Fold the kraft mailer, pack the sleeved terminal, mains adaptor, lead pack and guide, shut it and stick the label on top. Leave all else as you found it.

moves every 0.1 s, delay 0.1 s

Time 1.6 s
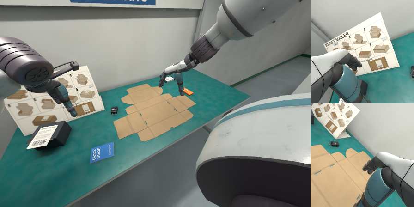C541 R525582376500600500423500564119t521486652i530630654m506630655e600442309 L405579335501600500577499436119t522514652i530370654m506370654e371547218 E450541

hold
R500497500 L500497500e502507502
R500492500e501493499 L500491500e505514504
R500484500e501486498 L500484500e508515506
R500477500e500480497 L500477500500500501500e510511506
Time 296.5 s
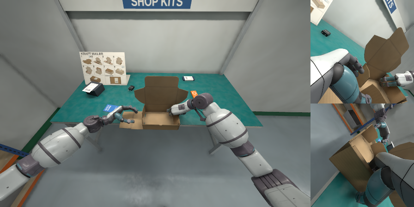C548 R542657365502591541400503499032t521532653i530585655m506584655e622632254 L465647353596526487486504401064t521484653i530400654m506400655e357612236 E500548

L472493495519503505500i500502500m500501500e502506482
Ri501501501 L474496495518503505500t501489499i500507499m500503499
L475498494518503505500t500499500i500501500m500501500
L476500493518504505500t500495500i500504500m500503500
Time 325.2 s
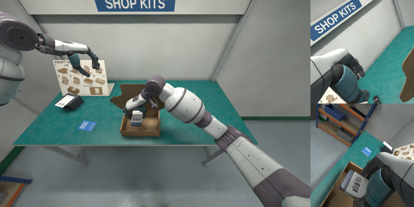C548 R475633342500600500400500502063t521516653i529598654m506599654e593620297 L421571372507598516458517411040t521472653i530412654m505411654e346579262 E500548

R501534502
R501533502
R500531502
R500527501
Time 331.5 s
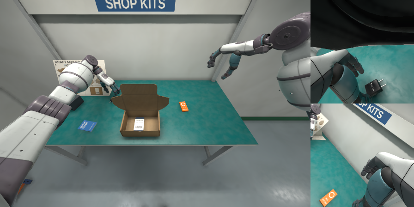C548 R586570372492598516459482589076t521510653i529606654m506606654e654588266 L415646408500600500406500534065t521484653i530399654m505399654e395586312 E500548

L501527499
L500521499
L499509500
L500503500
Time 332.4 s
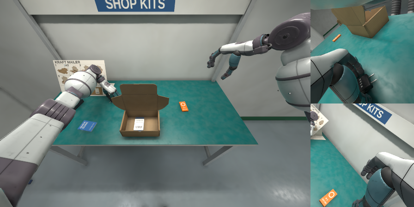C548 R586571372492598516459483589076t521510653i529606654m506606654e653589266 L414660406501600500407500536064t521484653i530400654m505399654e398589312 E500548

L500501500i500505500m500505500
Lt500496500i500505500m500505500
Lt500496500i500505500m500505500
Lt500496500i500505500m500505500
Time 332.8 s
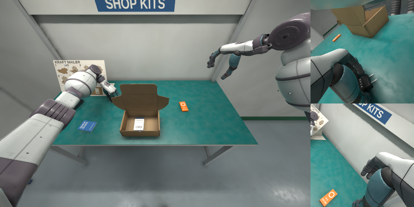C548 R586571372492598516459483589076t521510653i529606654m506606654e653589266 L414660406500600500407500536054t521479654i530404655m505406654e398589312 E500548

Lt500495500i500505500m500505500
Lt500495500i500505500m500505500
Lt500495500i500505500m500505500
Lt500494499i500505500m500505500
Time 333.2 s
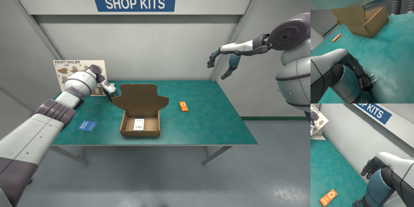C548 R586571372492598516459483589076t521510653i529606654m506606654e653589266 L414660406500600500407500536045t521476654i529409655m505412654e398589312 E500548

Lt500493499i500505500m500505500
Lt500498500i500506500m500505500
Li500506500m501500500
Li500507500
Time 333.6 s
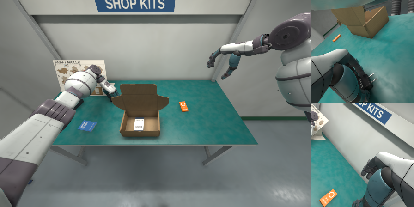C548 R585571372492598516459483589076t521510653i529606654m506606654e653589266 L415660406501600500407501536038t521474654i529413655m505417655e398589312 E500548

Li500508499m500499499
L499502501500500501500i500509499
Lt500495499i500505499m500502500
Lt501490498i500507498m500503499
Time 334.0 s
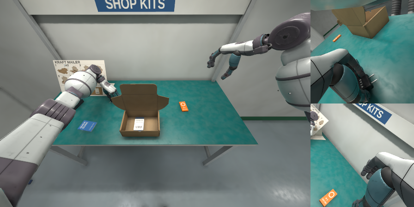C548 R586571372492598516459483589076t521510653i529606654m506606654e653589266 L415659406501600500407501536038t521474654i530416655m506415654e398589312 E500548

Lt501485497i500509497m500504499
Lt501485497i500510497m500504498
L499501500
hold
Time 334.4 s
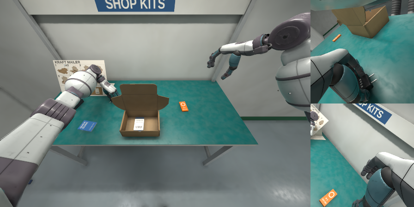C548 R586571372492598516459483589076t521510653i529606654m506606654e653589266 L415660406500600500407500536035t521472653i530416655m506416654e398589312 E500548

Lm500505499
hold
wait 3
L500482500500499500500
L500462500500497500500
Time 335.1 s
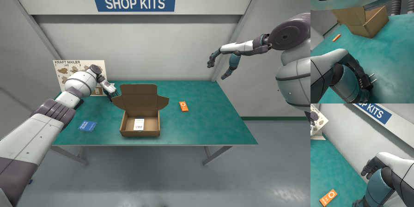C548 R586571372492598516459483589076t521510653i529606654m506606654e653589266 L415660406500600500407500536035t521472653i530416655m506416654e398589312 E500548

L499448499501493499500
L500447496501489498500
L500446494501485498500
L501446493500483497500e471497480
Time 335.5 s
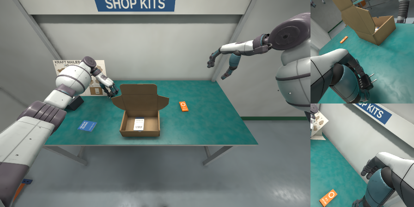C548 R586571372492598516459483589076t521510653i529606654m506606654e653589266 L415641406501600501404500527035t521472653i530417655m506416654e389588307 E500548

L501448490500482497500e470497478
L502450487501482497500e471499476
L503453483501481497500
L504454480501481496500
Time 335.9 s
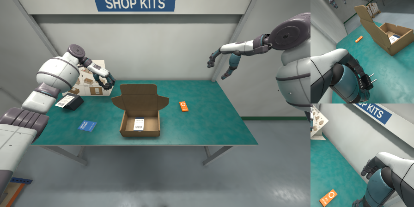C548 R586571372492598516459483589076t521510653i529606654m506606654e653589266 L415619402502600503400502501035t521472653i530417655m506416654e377587298 E500548

L504457478501481496500
L505459478501481496500
L505460477501481497500
L505461476501482497500
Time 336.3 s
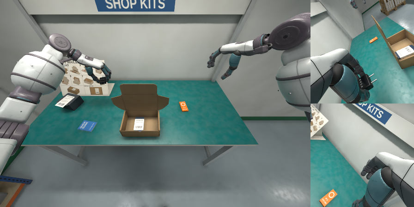C548 R586571372492598516459482589076t521510653i529606654m506606654e653589266 L417600394505600505404507474035t521472653i530417655m506416654e366587287 E500548

L505463476501482497500
L505467476501482496500e479490475
L505470478501481496500
L504473479501481497500
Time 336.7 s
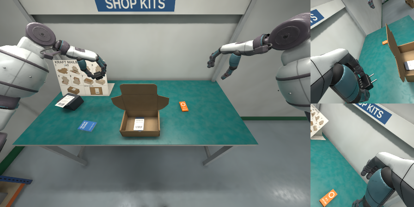C548 R586571372492598516459482589076t521510653i529606654m506606654e653589266 L419584384507599509415510449035t521472653i530417655m506416654e356584276 E500548

L504478481501482497500
L504482484501482497500
L503486487501481497500
L502491490501481497500
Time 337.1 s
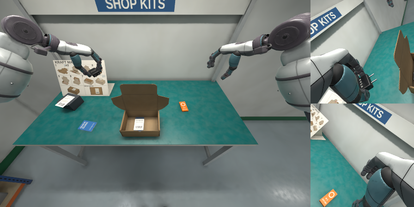C548 R586571372492598516459483589076t521510653i529606654m506606654e653589266 L421575376508599512432514428035t521472653i530417655m506416654e350580268 E500548

L501494493501482497500
L501497495501483498500
L501499498501489499500
L501500500500496499500
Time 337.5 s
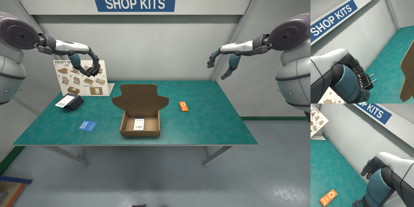C548 R586571372492598516459483589076t521510653i529606654m506606654e653589266 L421572373507599516454517413035t521472653i530417655m506416654e346579262 E500548

hold
hold
B500500501
B499497508
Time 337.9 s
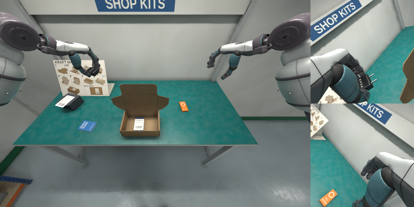C548 R586571372492598516459483589076t521510653i529606654m506606654e653589266 L422572373508598516458518411035t521472653i530417655m506416654e346579262 E500548

B498491523
B497484540
B496478554
B496474563
